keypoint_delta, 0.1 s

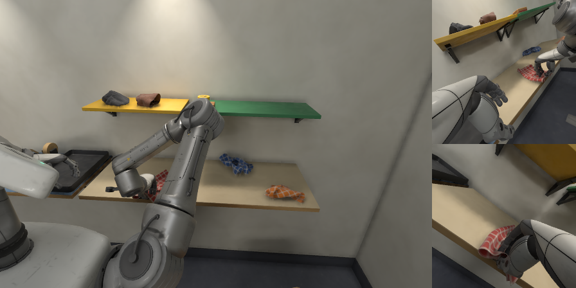R -287 605 770, 1 97 26, 6 -26 96, 8, tips 17 39 133, 24 62 134, 6 65 134, -11 63 132. L -571 501 722, 27 96 5, -48 18 -86, 50, tips 13 -18 134, 25 -83 136, 6 -84 135, -11 -84 132. Base. Camera 622, 1 42 91, 100 -2 0

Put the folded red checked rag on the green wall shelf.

R500498503501499503500504488t500509497i500496499m500498499r500498500 L500500500498501496502499504t500500501i500500500r500500500 B500500500
